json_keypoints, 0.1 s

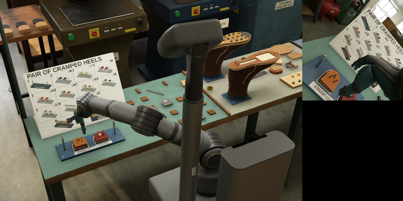R 521 335 112, 0 0 -100, 100 2 0, 65, tips 12 1 105, 17 78 106, 3 78 106. Base. Camera -726 586 1133, 74 -34 -59, -43 -90 -2
{"arm": {"points": [521.1, 335.0, 231.7, 478.8, 334.6, 111.6, 563.9, 336.4, 111.8], "thumb": [12.5, 0.5, 104.7], "index": [17.2, 78.3, 105.6], "middle": [3.3, 78.1, 105.8]}, "base": [0.0, 0.0, 0.000]}

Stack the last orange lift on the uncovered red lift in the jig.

{"arm": {"points": [526.4, 279.8, 247.3, 484.1, 278.7, 127.3, 568.9, 279.7, 127.4], "thumb": [12.3, 0.7, 104.7], "index": [17.2, 78.1, 105.6], "middle": [3.3, 77.9, 105.8]}, "base": [0.0, -0.1, 0.000]}
